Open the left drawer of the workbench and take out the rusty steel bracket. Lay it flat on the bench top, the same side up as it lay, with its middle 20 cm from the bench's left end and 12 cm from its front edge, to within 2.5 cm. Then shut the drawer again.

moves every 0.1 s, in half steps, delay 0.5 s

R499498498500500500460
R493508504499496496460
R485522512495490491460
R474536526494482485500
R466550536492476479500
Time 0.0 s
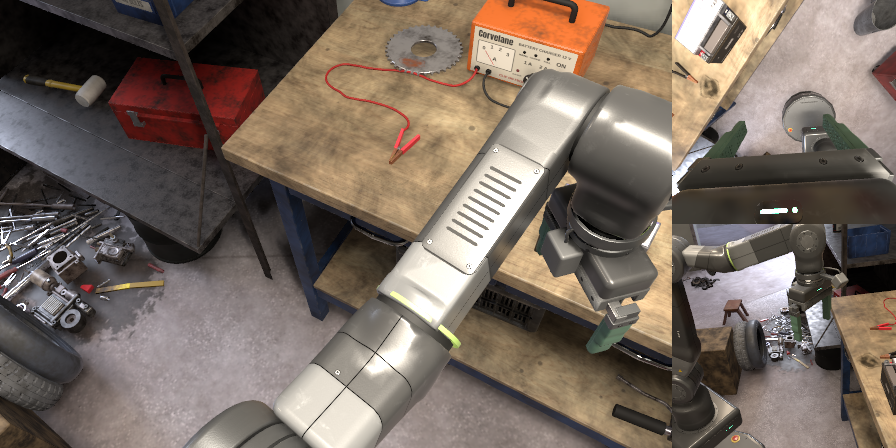C555 R546647322500600500523500403110e475601264

R461558539489474476500
R459560542489472476500
R459558542489472476460
R461558541489472476476
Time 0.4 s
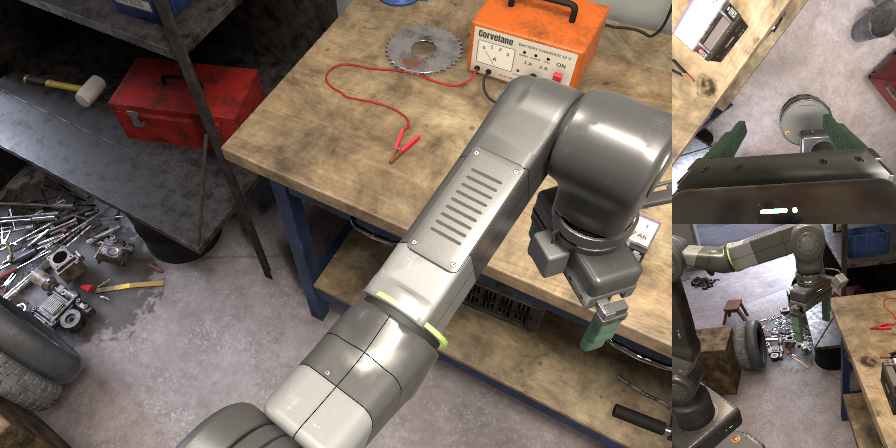C555 R543651325506600497530495405110e473600264

R462558543491472475500
R460558544491472475500
R460558544490472478500
R460558544490472478500
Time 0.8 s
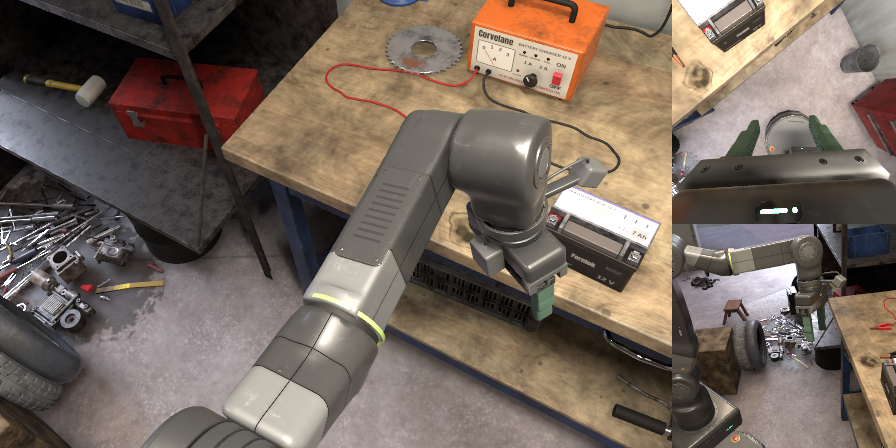C555 R535664335525596492547481414052e468600264

R460558544489472476500
R460558544489472476500
R460560546489472476500
R459558546490472478500
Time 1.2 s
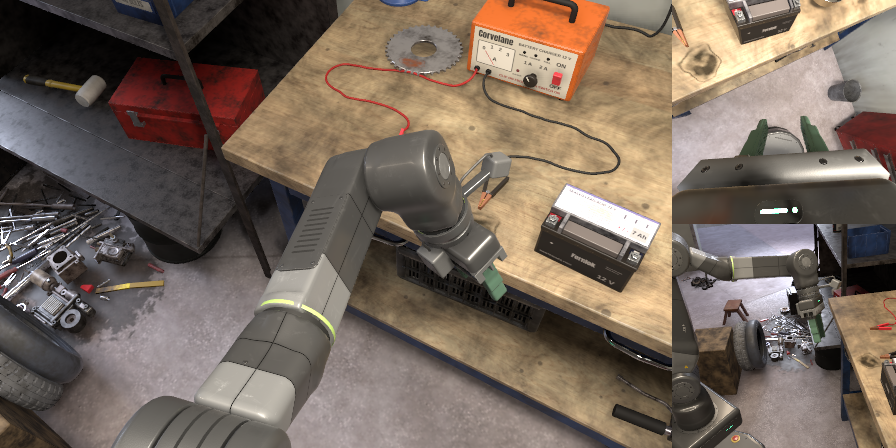C555 R526677344544590492558465427047e465600268

R459558546490472478500
R459558546491472475500
R457560549491470475500
R457560549490470478500
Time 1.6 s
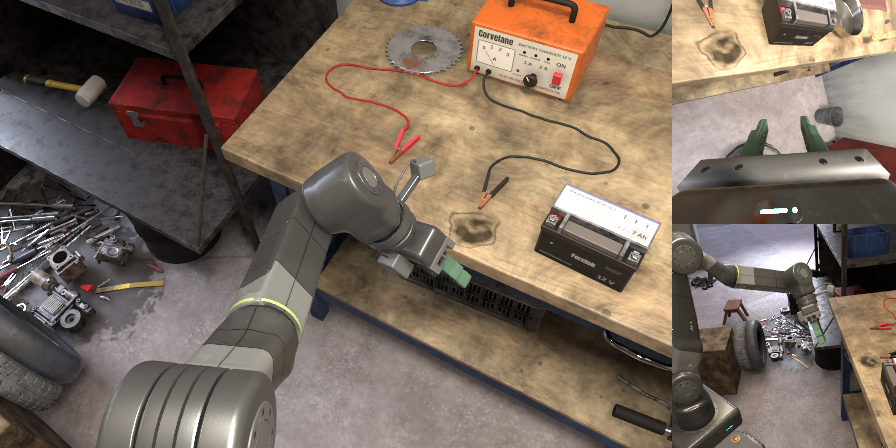C555 R518690355561579496564448443047e462603278

R457558549490472478500
R456560551489472476500
R456560551489472476500
R456560551489472476500
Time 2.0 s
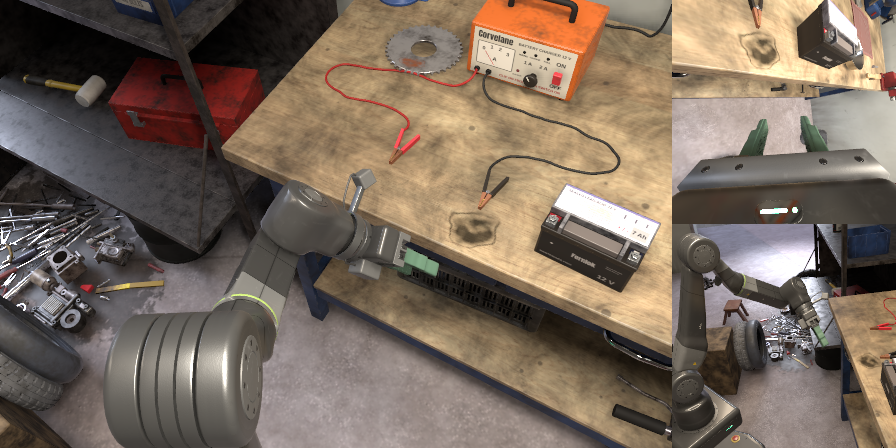C555 R508703365574567504563433462047e458608291

R454560552489472476500
R452560552490472478500
R452560552490470478500
R454560552489470476500
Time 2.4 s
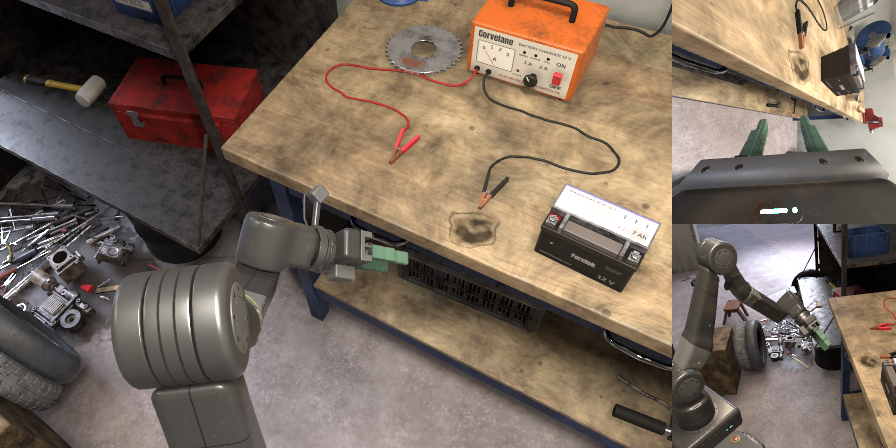C555 R500714375582556514557421478047e453614302

R461562556489472476500
R473560561490474478500
R501550560493478483500
R535534553497486490500
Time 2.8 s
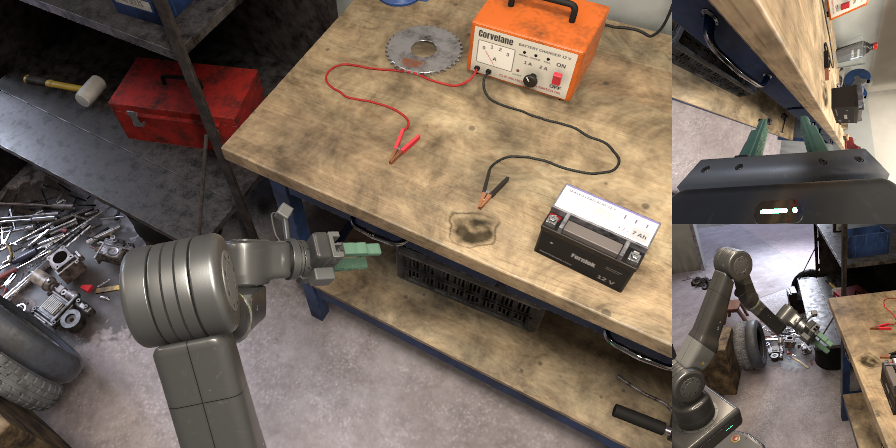C555 R488729388586541530543410498047e445630321

R552518540499494496500
R549508528
R538504519500498500500
R531502515
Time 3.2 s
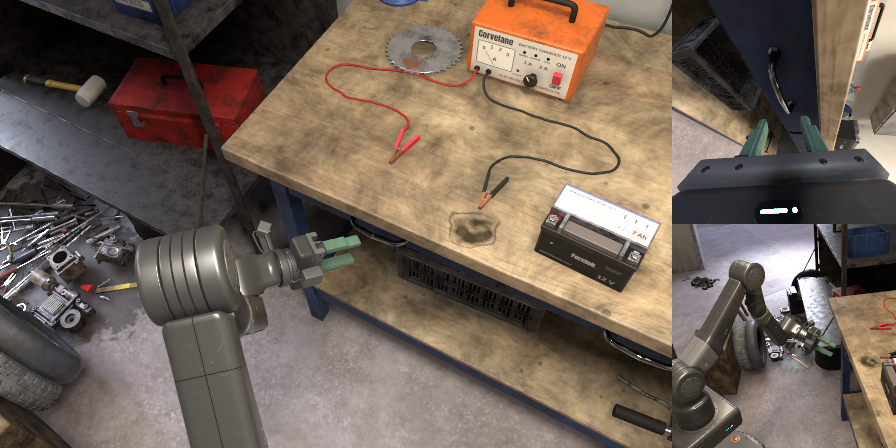C555 R483742401585529543527404511047e443645333

R521500509
hold
hold
hold
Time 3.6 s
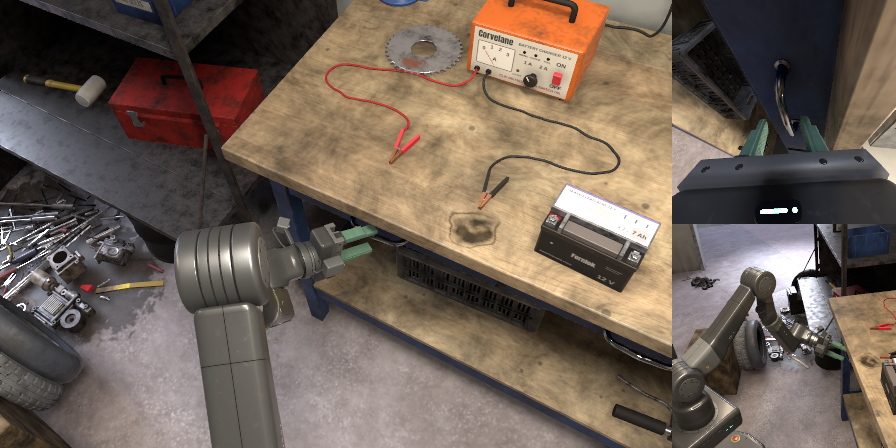C555 R492745408585528545524404513047e451649337

hold
hold
R501498498
hold
R501498498
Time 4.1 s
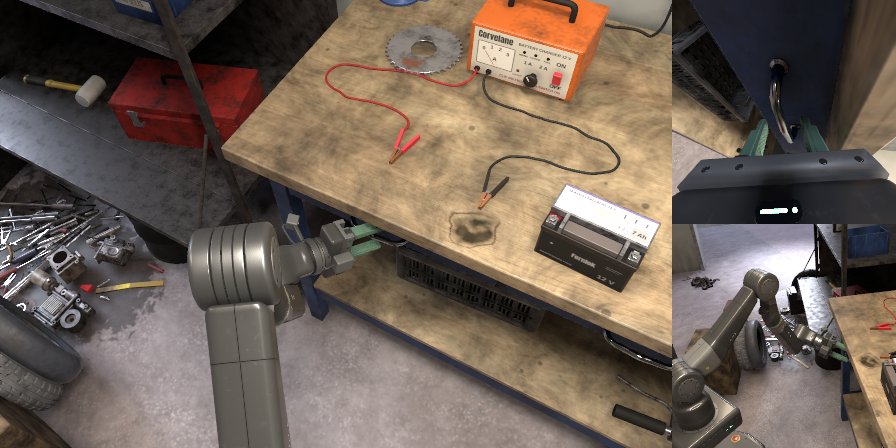C555 R495745409584528546525404513047e453650338

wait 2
R501498498500500500460
R499498498500500500460
R500498500500500500460
R500498500500500500464
hold
R501500498
R498500492
R487500474
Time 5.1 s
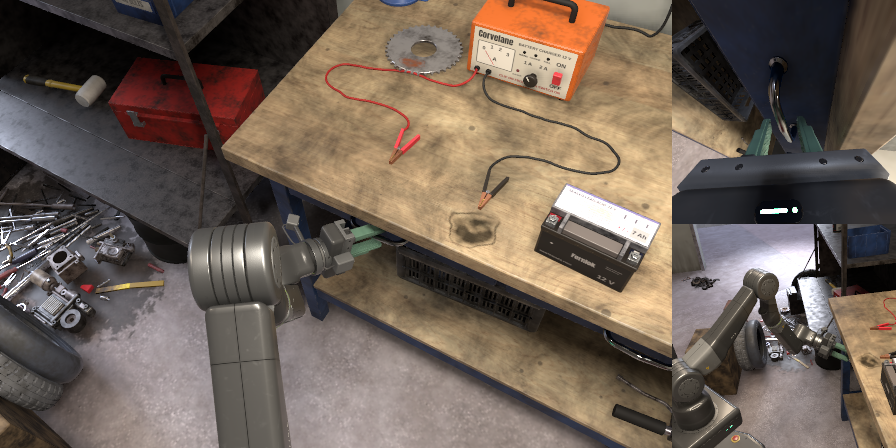C555 R495745409585528546525404513015e453650337

R472500449
R455500425
R447500409
R444500407
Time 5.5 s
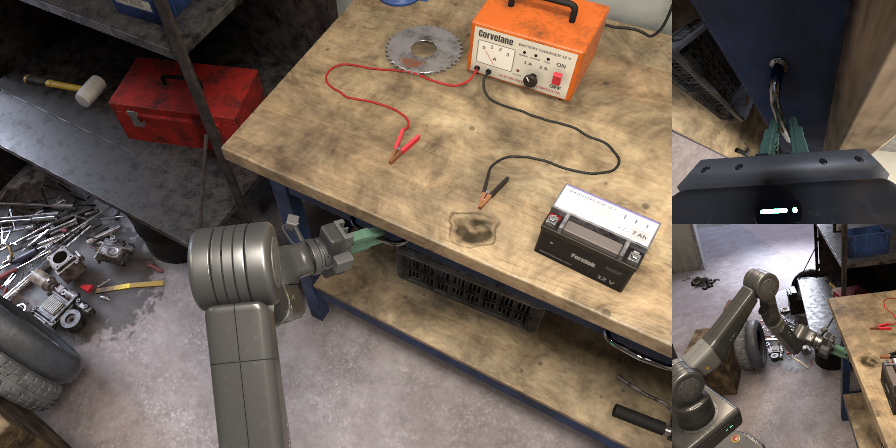C555 R495744409585527546523404514014e453650338

R445500409
R445500409
R445500409
R445500409
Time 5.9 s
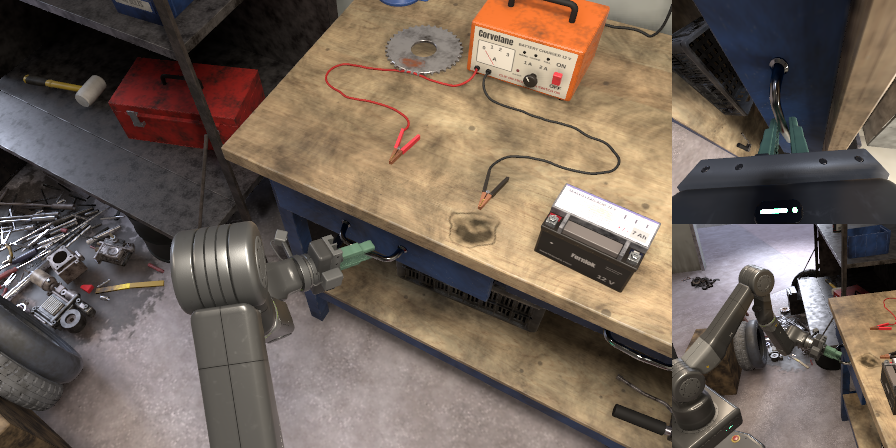C555 R487744396585527546523404514014e446645334

R445500409
R445500409
R443500412
R443500412
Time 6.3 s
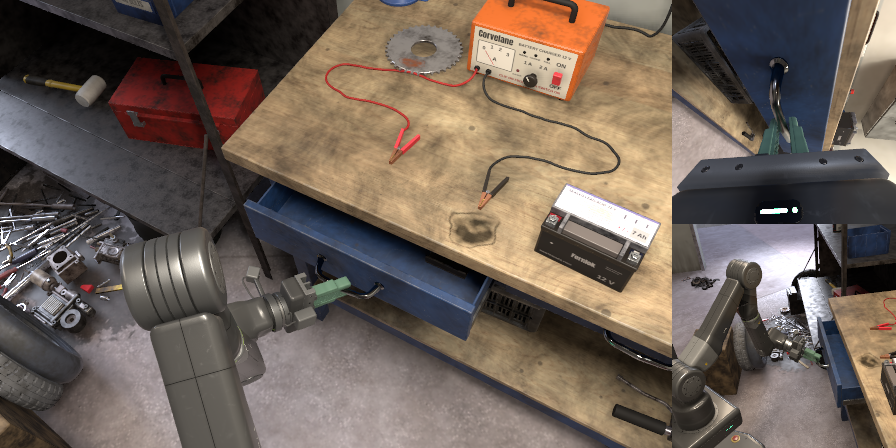C555 R477745379585527546523404514014e437642330

R443500412
R443500412
R447500417
R455500433
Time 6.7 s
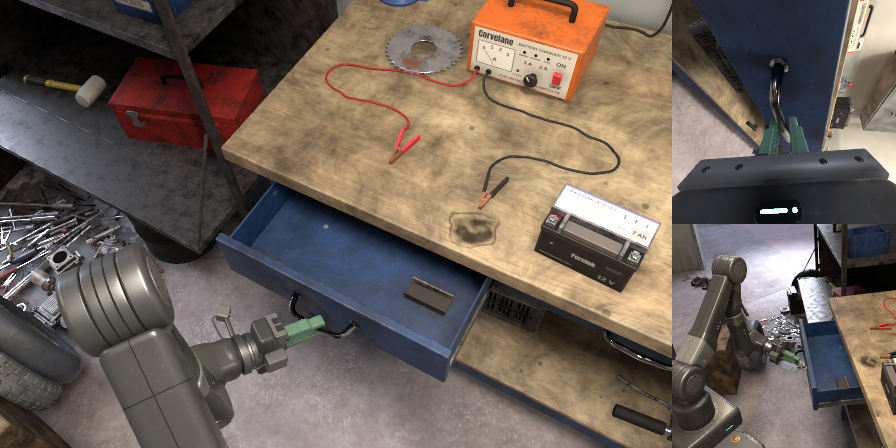C555 R463745358585527545523404514014e419639320

R469500452
R482500478
R492500494
hold
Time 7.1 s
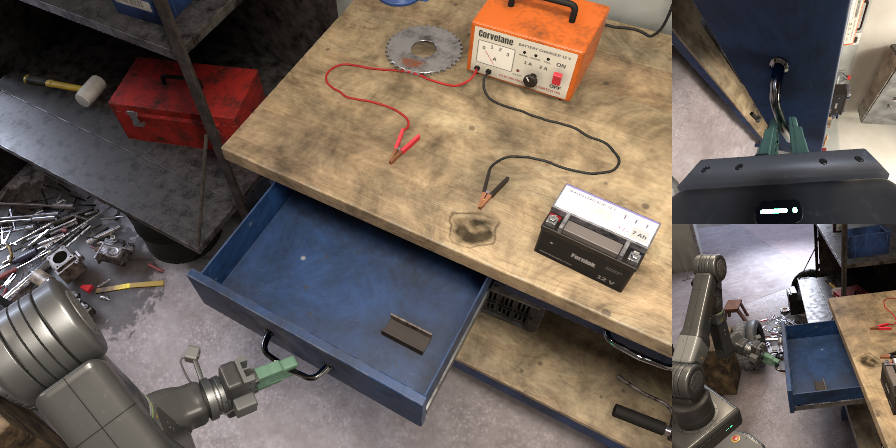C555 R452745339585527545522404514014e401639307

hold
R496500501503500505517
hold
hold
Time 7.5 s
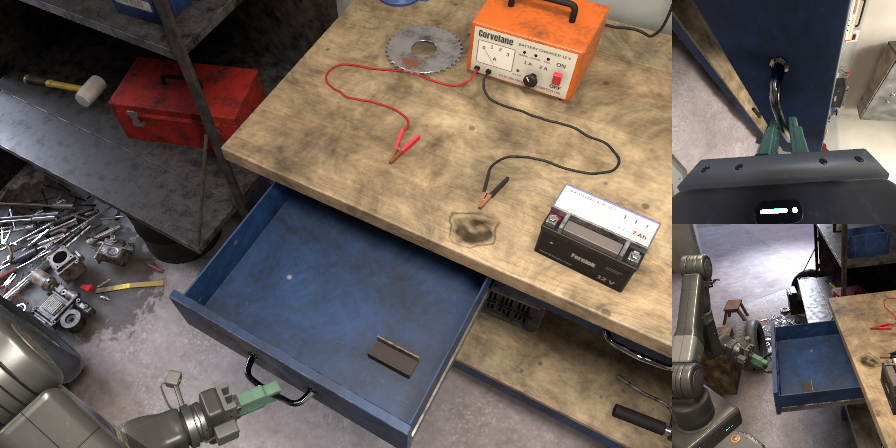C555 R448745332585526545522404514014e395639301

hold
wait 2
R497498497499500502500
R480494487493500504500
R465486476486498510500
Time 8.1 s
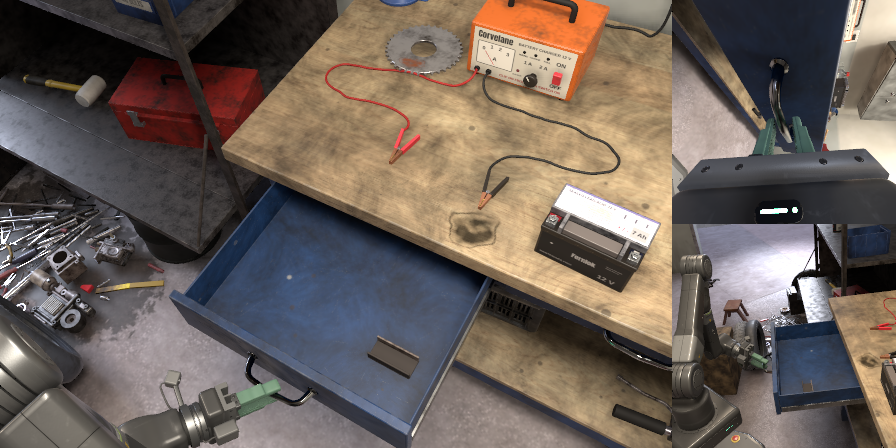C555 R447745333585527546523404513031e395638301

R470470475477496514500
R490456480471496516500
R515444488468496519500
R536438497468496521500
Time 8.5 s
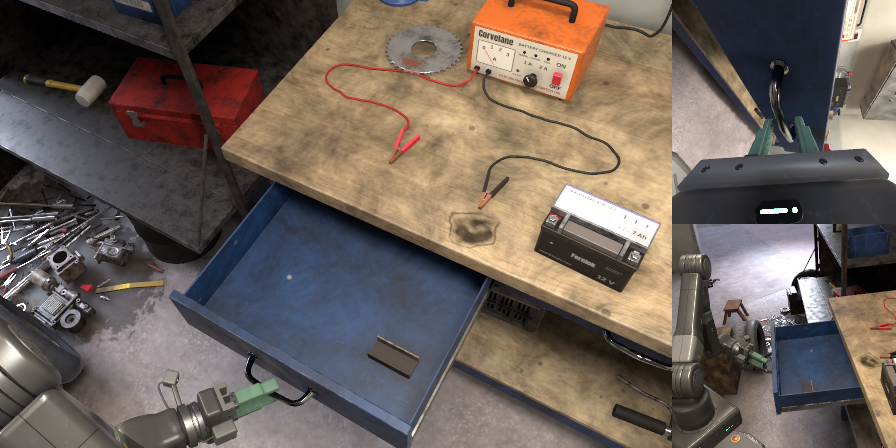C555 R445744332584529545525404515031e395637298

R549442504468496521500
R550450509466494519500
R551458513466494519500
R555466519468496519500
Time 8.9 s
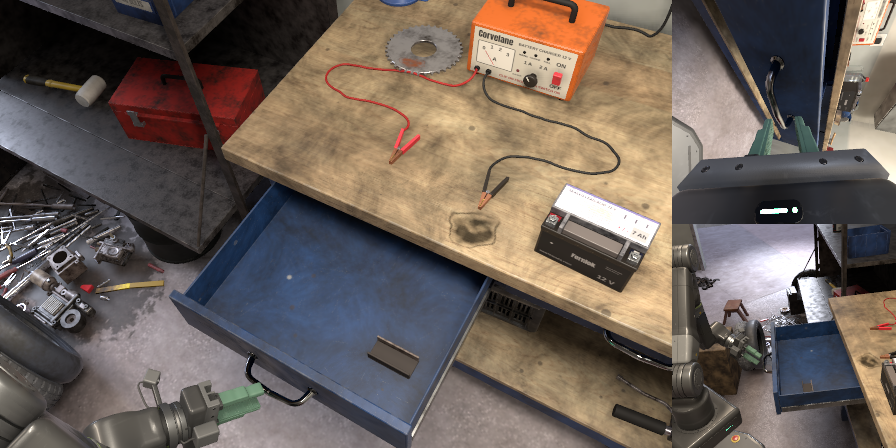C555 R443736328579548540535413534031e408620285

R557476526467496517500
R561484533465494518500
R562492539466494519500
R565498543468494519500
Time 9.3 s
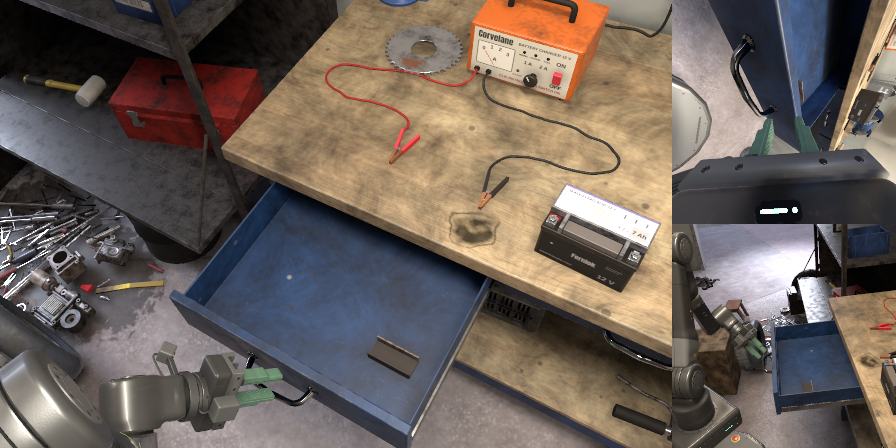C555 R453725329568568528546431556031e433605275

R565502543468494519500
R565506543467494517500
R563518543465494518500
R558536538467494517500
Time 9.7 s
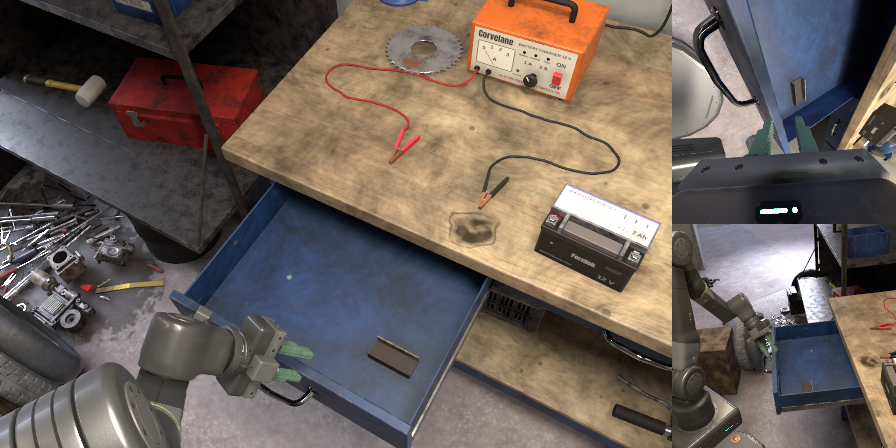C555 R464721335558580513552451570031e443602273

R544560526475496515500
R528576513482498511500
R516570504487498506500
R506552500493498504500
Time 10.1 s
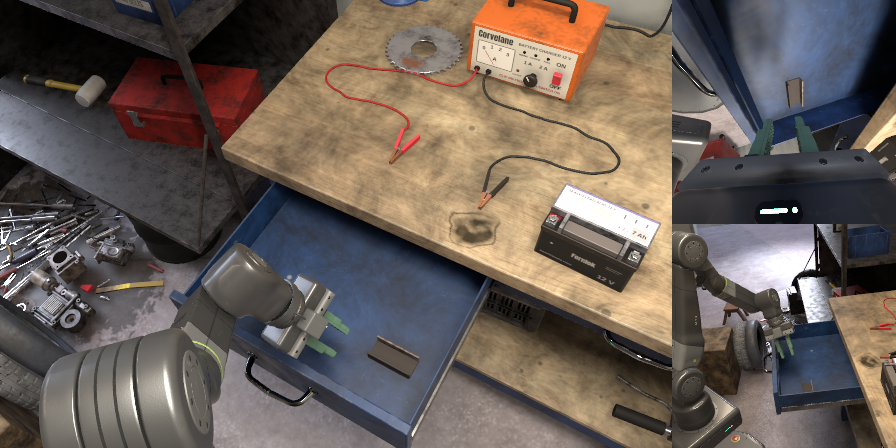C555 R479723346544589492554481582031e451606286

R501528498
hold
hold
R501500498
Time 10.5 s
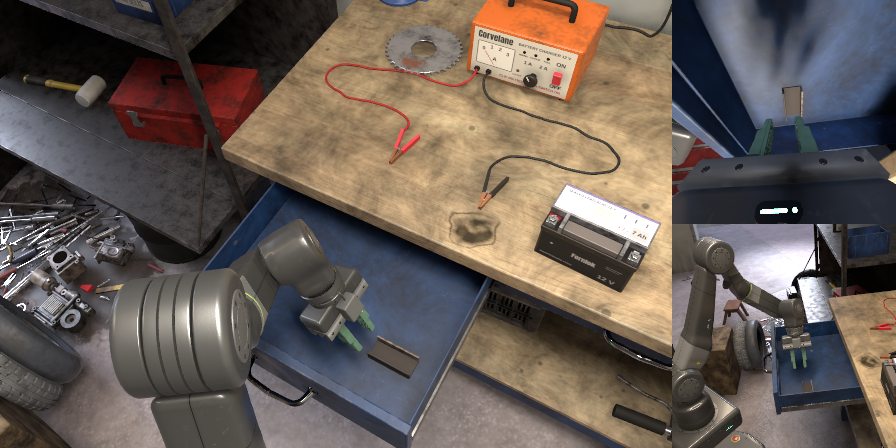C555 R486737350537590478553499585031e455615303

R509514494
R516528491500498500500
R518534491
R518534489502498499500
R514530490
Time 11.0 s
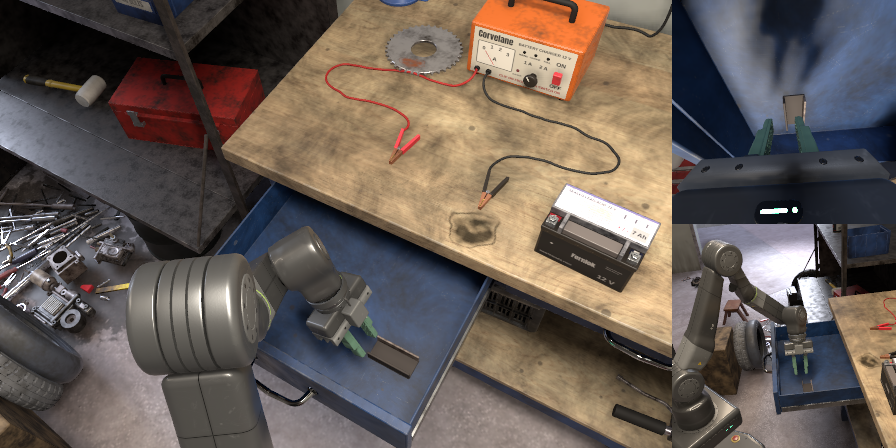C555 R487741350536591478553500585031e455616306

R510524491
R509520495
R509518495
hold
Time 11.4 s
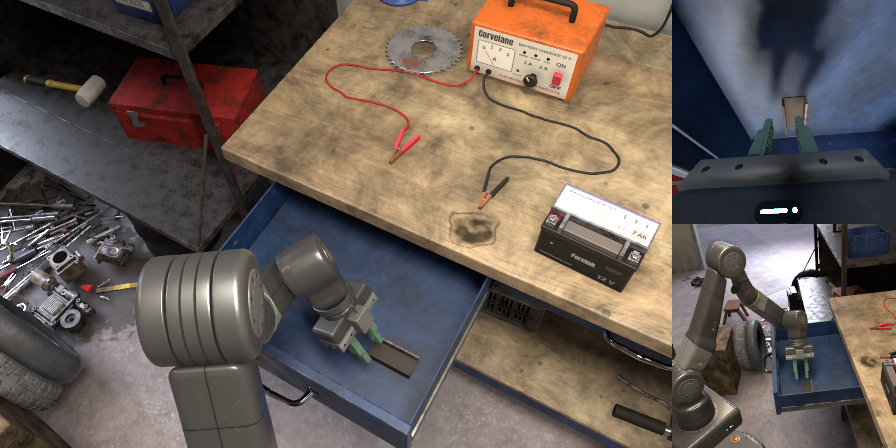C555 R490747349536591478552500585031e456619310

R501502498
hold
hold
R499500498500500500469
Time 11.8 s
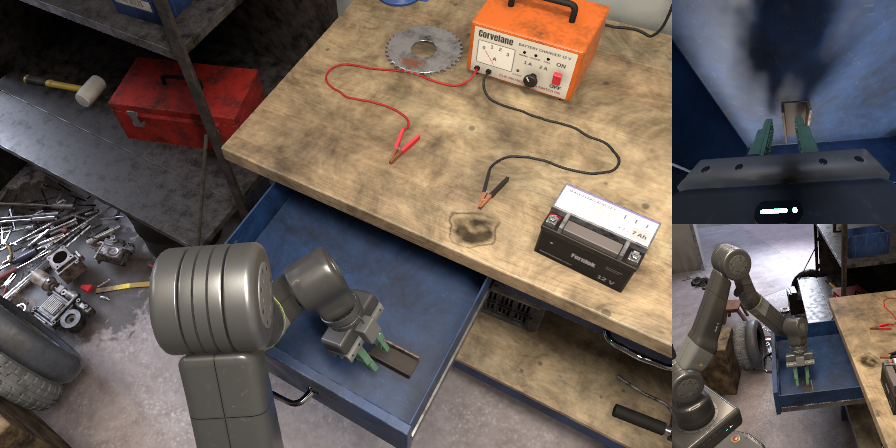C555 R492752347536591479552500586031e457621312

hold
hold
R501498498
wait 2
R500488500
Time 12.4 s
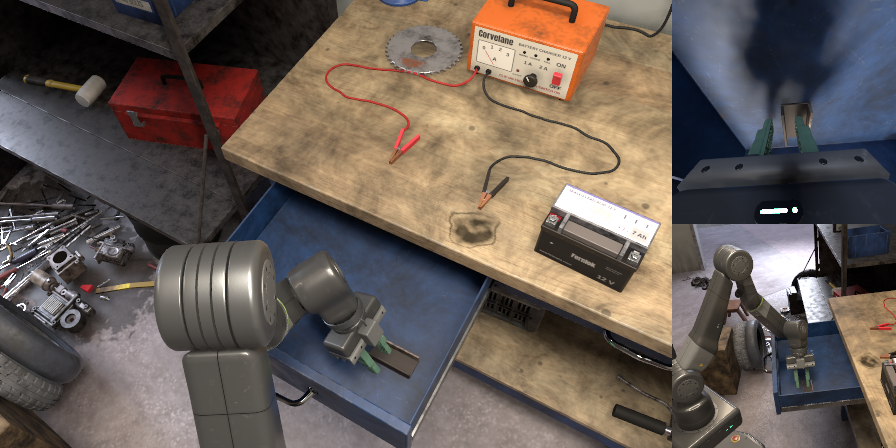C555 R492753347536591479552500586031e458622313

R500472500
R500454500
R499438498
R499424498
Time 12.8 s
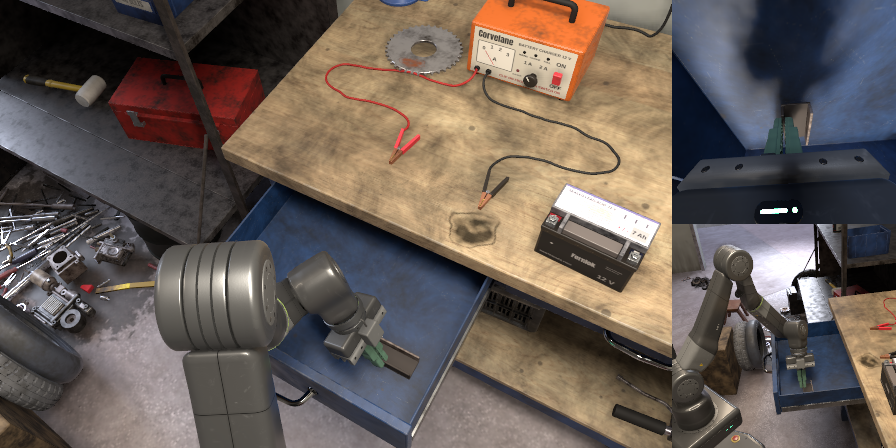C555 R492753347536591479552500586004e458622313

R500412500
R500404506499498498500
R498402517498494499500
R495410535498490501500
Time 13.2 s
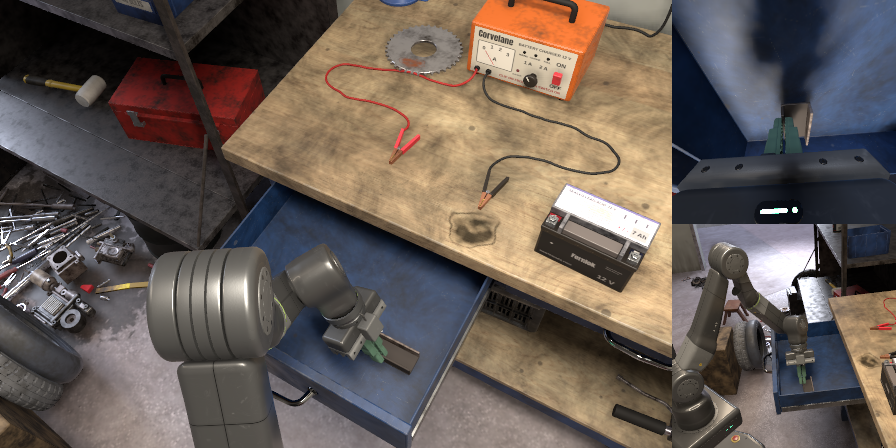C555 R492746347536591479552500586004e458619309

R491422552500484500500
R489436567499478498500
R486446578500476500500
R487460574500478500500
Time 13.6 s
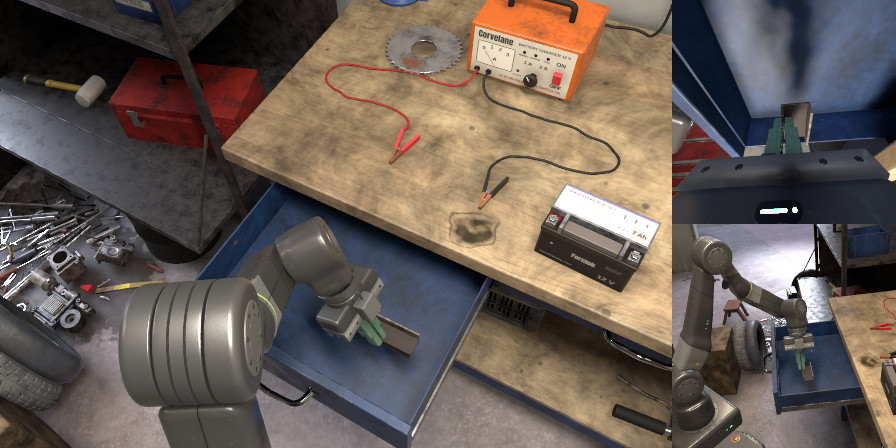C555 R492725349537590479550500587004e458609294

R492472554502482499500
R496484530502488499500
R497492513
hold
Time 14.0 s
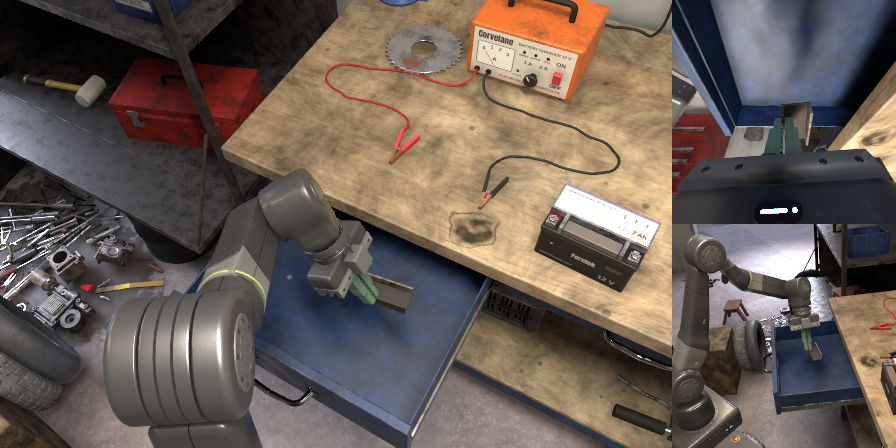C555 R489710363539590484537501593004e456609294

hold
hold
R497498521500492500500
R491498550500484500500
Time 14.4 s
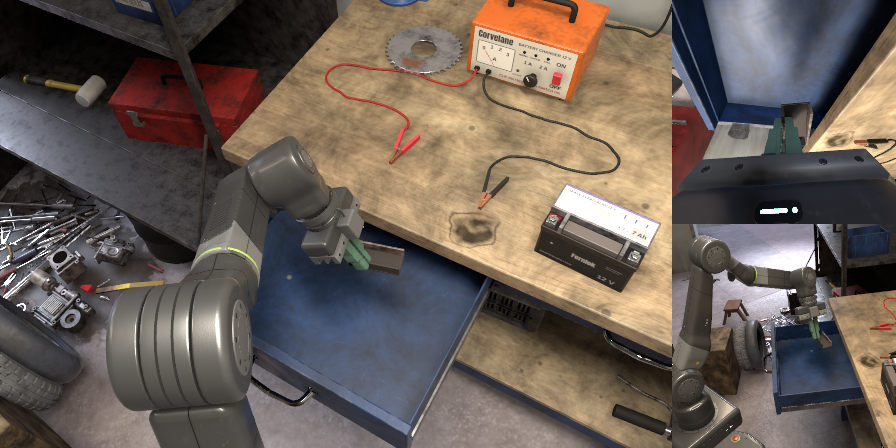C555 R488706371541591488528500596004e455611297

R484498581500476500500
R483498598502468499500
R481498607502466499500
R479498609502466499500
R479498609502466499500
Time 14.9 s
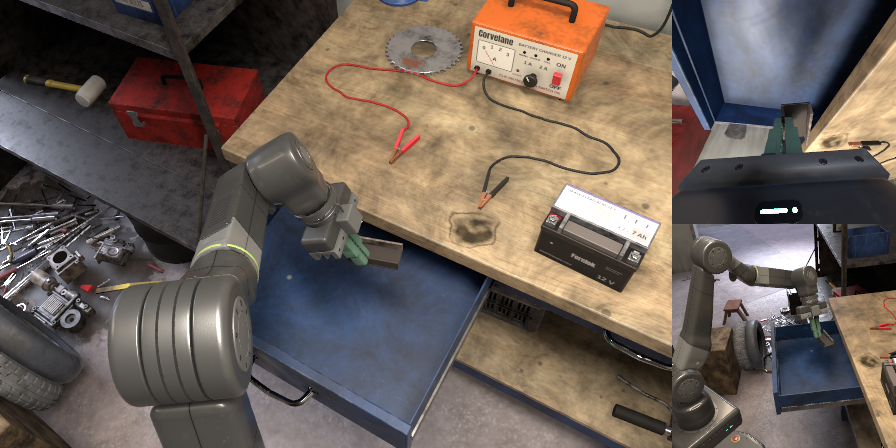C555 R487706376541591490523500597004e455613300

R479496609502464499500
R479496609502464499500
R479496609502464499500
R477498610500466500500
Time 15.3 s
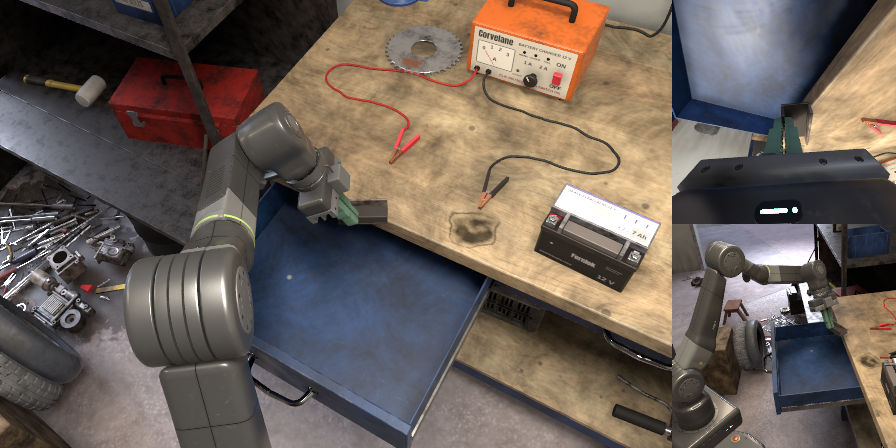C555 R483706395542591499502500600004e453619309

R478500605501466502500
R483516585502472501500
R489528561504480499500
R494532531502490499500
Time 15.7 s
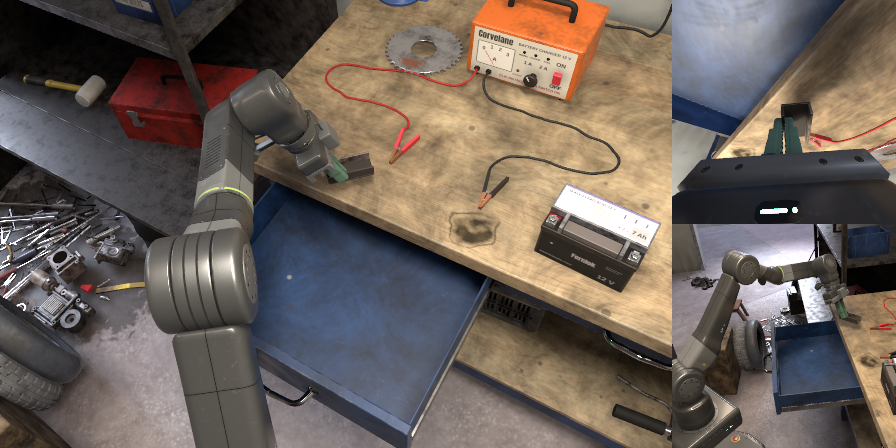C555 R478706422541590511473500596004e450634325

R499528511
R500520500
R501516498
hold
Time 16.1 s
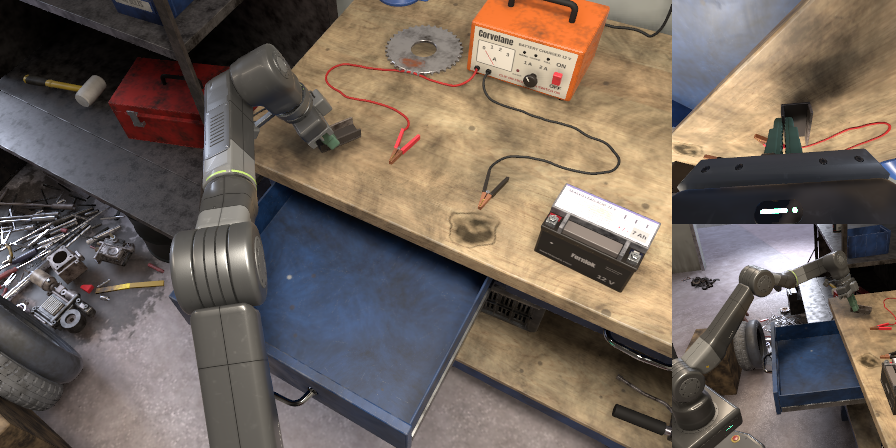C555 R474710441538591519454500589004e448650337

hold
R501504498500498500525
hold
R501504498500500500500
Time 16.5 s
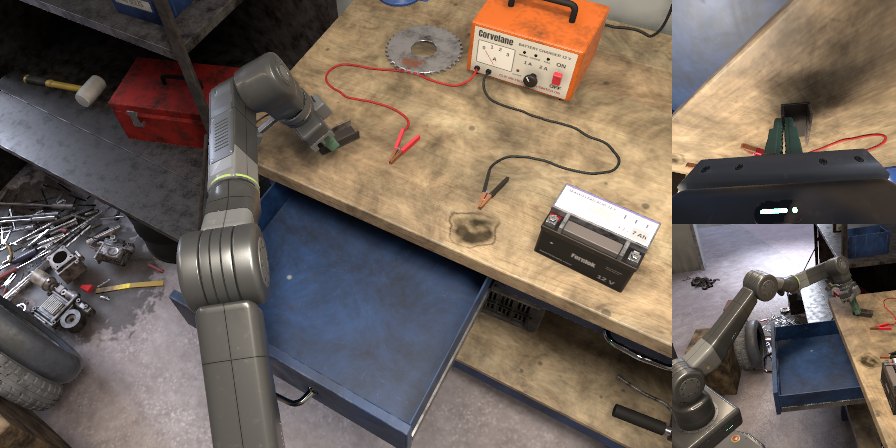C555 R474715442537591520453500588004e448653339

hold
hold
hold
R499494496
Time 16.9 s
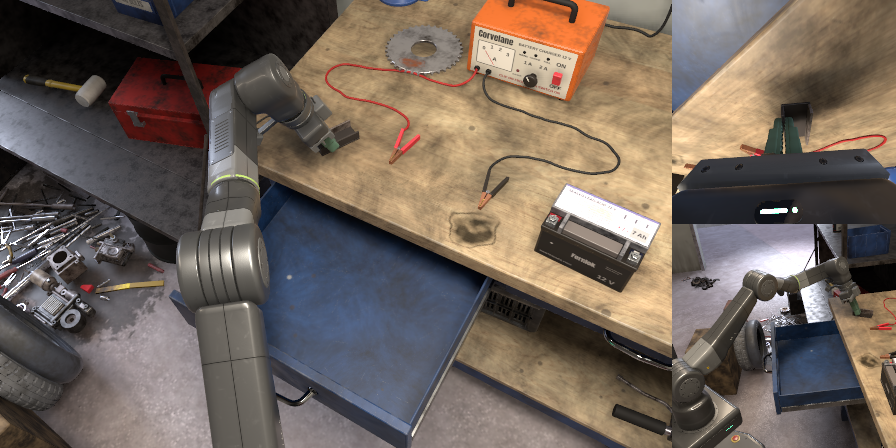C555 R474715442537591521452500588004e448653339

R495476495
R489456490502502499500
R483450474508506500500
R475458453516512498500
R468478436524518498500
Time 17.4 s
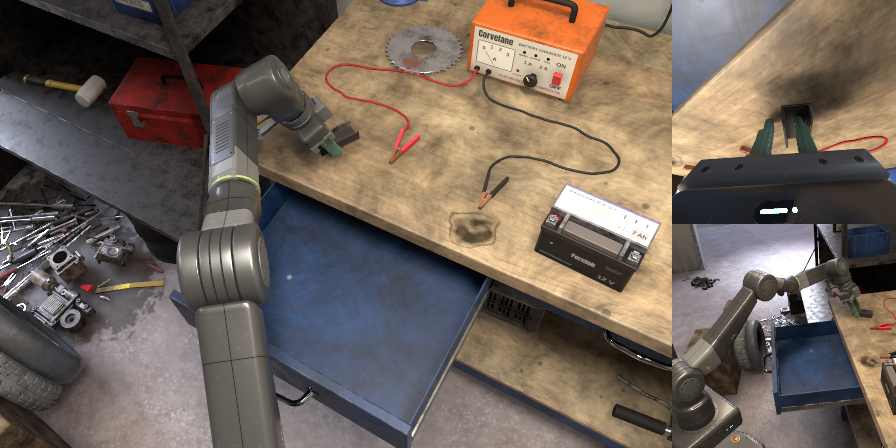C555 R474716442537591520453500588029e448653339

R464500427529522499500
R464512421529522499500
R463512415528522497500
R459512409531522498500
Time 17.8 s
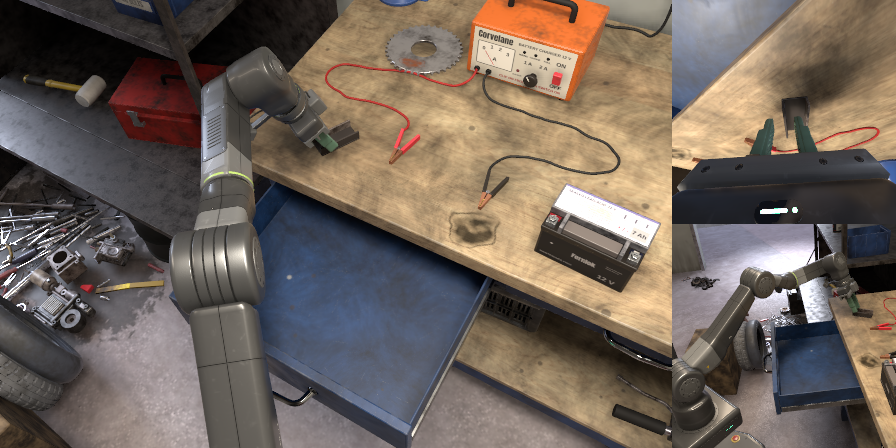C555 R472709440538590522454498589029e447647335

R456512406531522498500
R454514405527522499500
R452514405525520500500
R452512405525516502500
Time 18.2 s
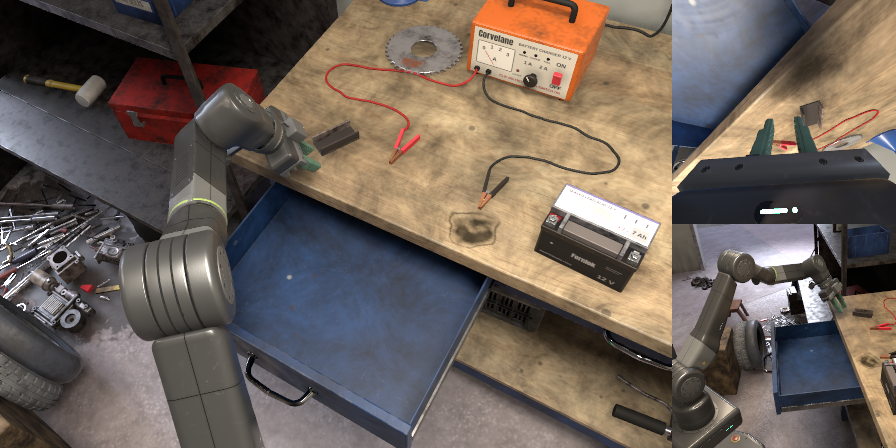C555 R464707423544583534469478593029e443625315

R450510406523516502500
R451510408523516500500
R451510408523516500500
R450510406521514501500
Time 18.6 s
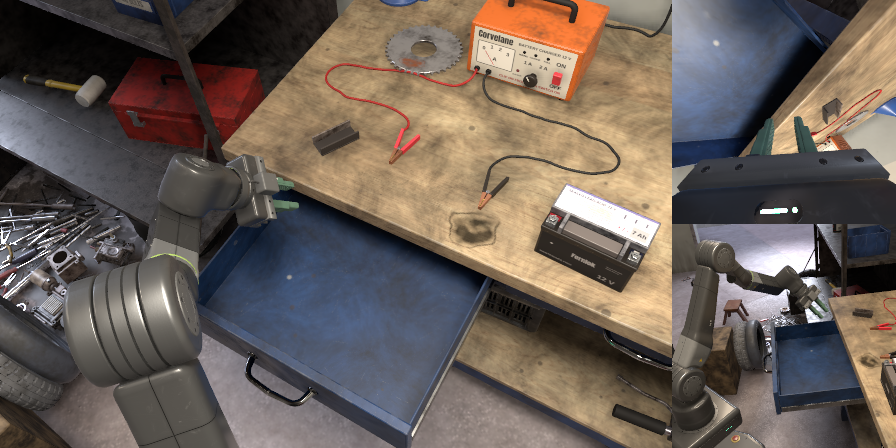C555 R453710404552574544483458589029e438616302

R450510406521514501500
R451512408523516500500
R452516407525516502500
R454528413528514503500
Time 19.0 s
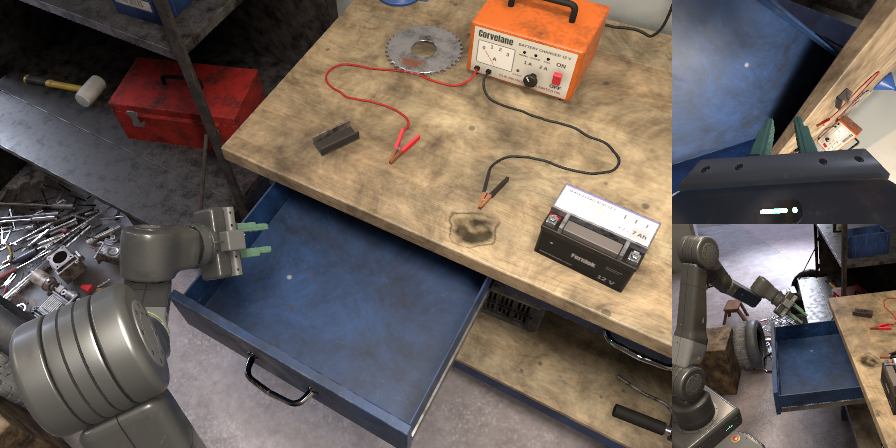C555 R442712384557565551492443582029e433612292

R459540422530514504500
R467556438533512506500
R475568453535510507500
R484576469537508509500
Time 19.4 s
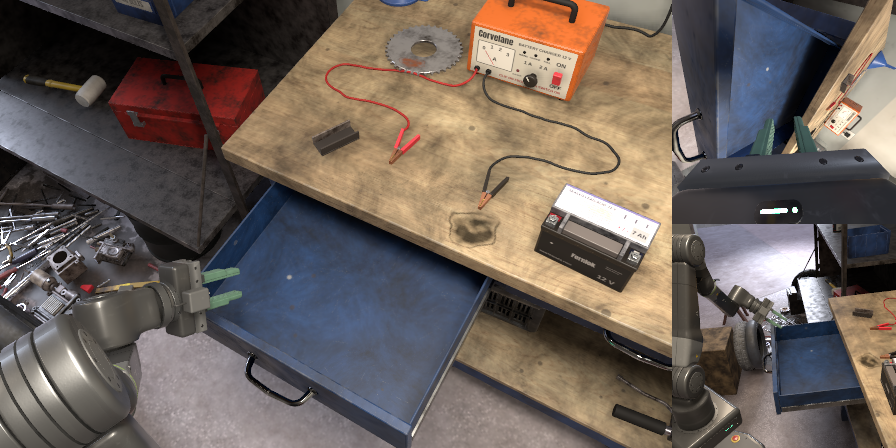C555 R431715364562556555500430571029e425611284

R491580482536504509500
R499582496534502510500
R506578509532502510500
R517558524525502508500
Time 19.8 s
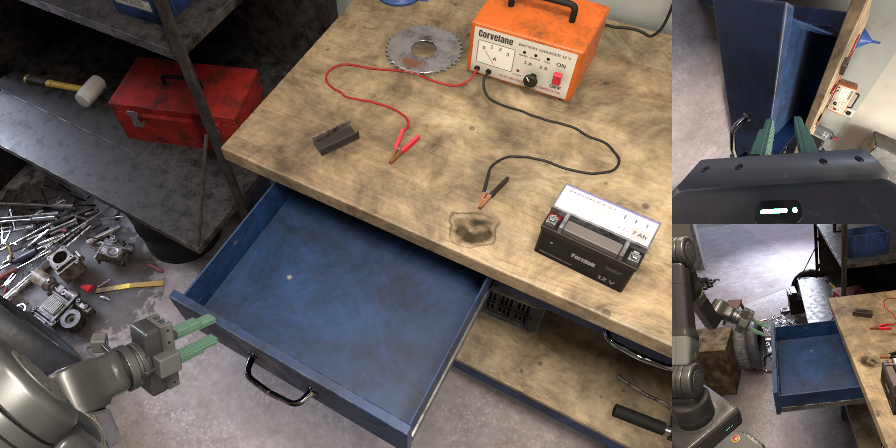C555 R422724349565544562508415552029e409619285

R524532537514502505500
R527512540505500503500
R530502544
R538498556
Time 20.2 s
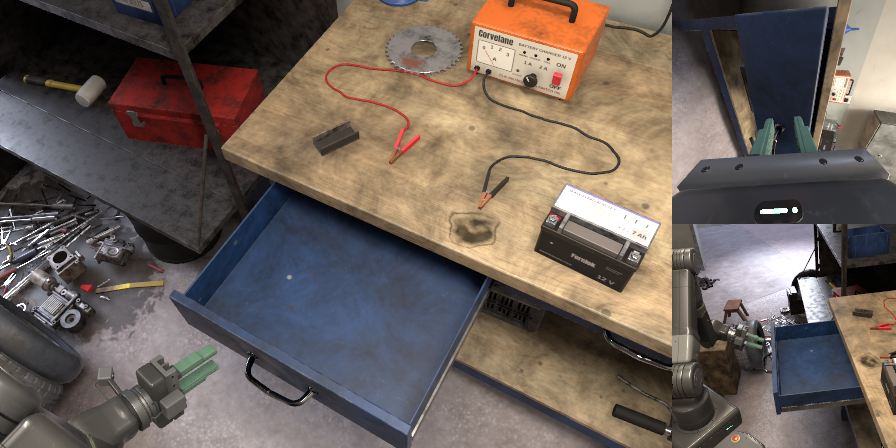C555 R420740345565532569513406531029e395632292

R550498578
R557498588
R559498590
R559498588
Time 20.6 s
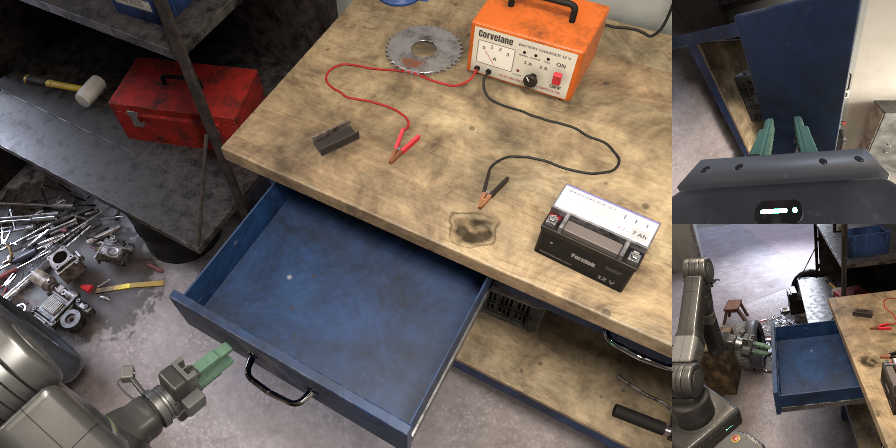C555 R425748353564526572517403519028e395643306

R559498588
R559500590
R559500590
R557500590
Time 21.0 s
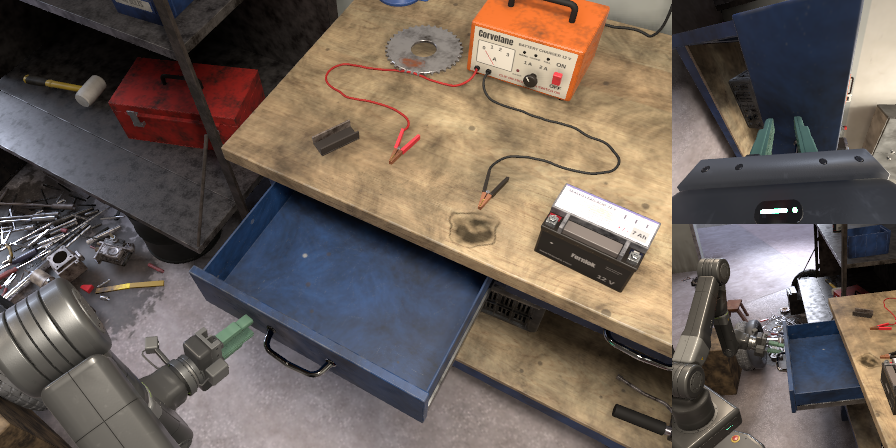C555 R435748370564526572517403519029e410644319

R557498590
R557498588
R556498586
R552498579
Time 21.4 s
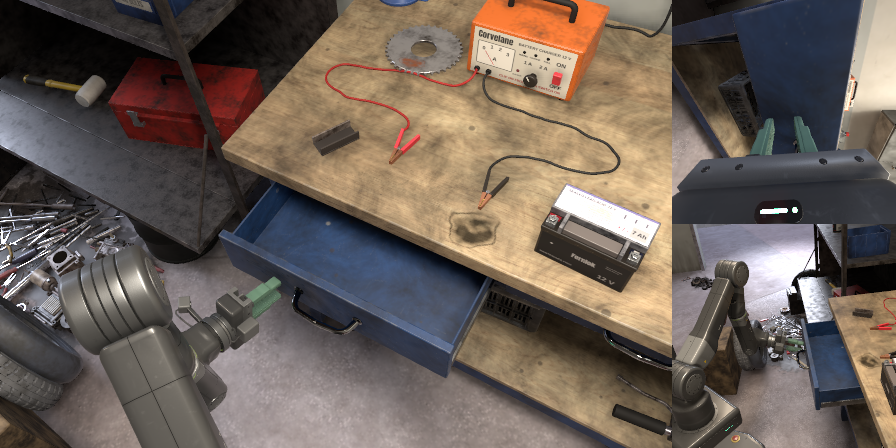C555 R447748389564526572517403519029e426646329

R546500573
R539500560
R534498549
R527498538
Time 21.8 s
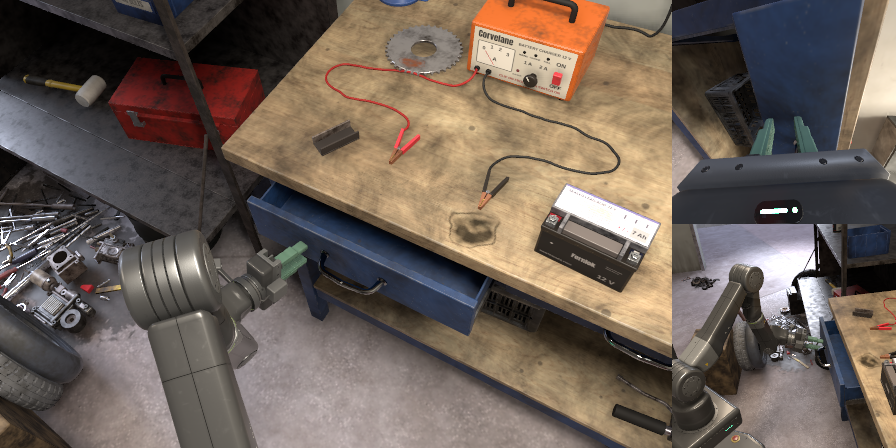C555 R459748408564526572517403519029e438650335

R523500531
R517500524
R513498517
R507498512
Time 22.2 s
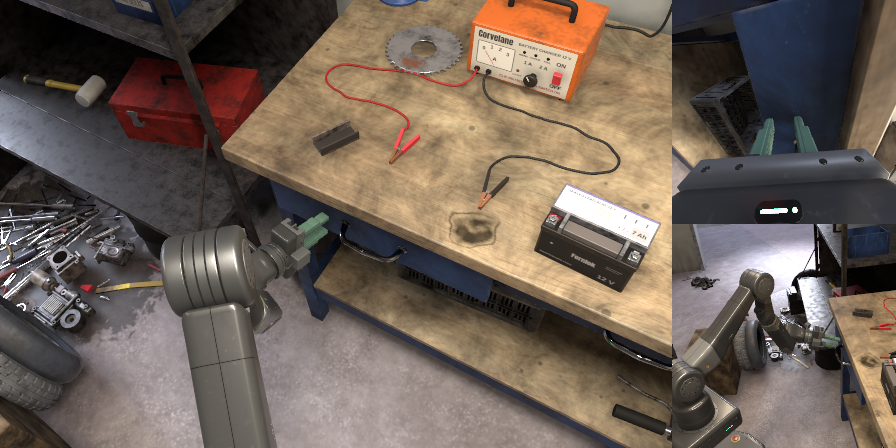C555 R468748423564526572517403519029e446654339

hold
hold
R495494495500500500532
R480488478
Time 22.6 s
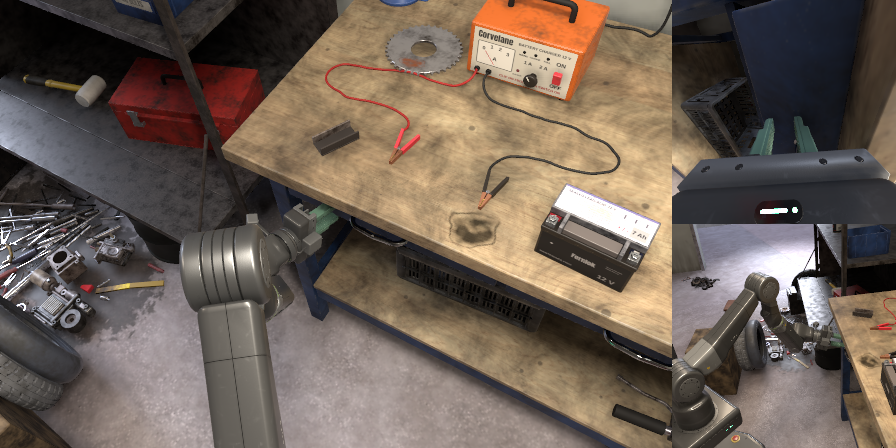C555 R472748429564526572517403519028e448656341

R462482452
R450474435
R444474430
R447476433
